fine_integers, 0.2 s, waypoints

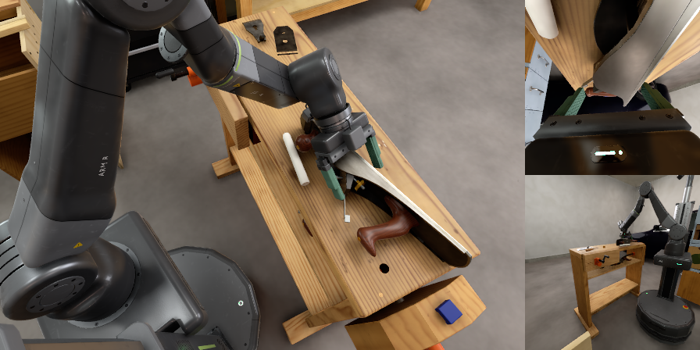R -120 -529 909, -71 0 -71, 0 -100 0, 104. Camera -224 -199 1456, 37 -29 -88, -63 -78 -1
-12008,-52893,90920,-28996,-62,12029,10444

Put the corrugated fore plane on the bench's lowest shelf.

-11970,-52852,89829,-29010,-77,12024,10444
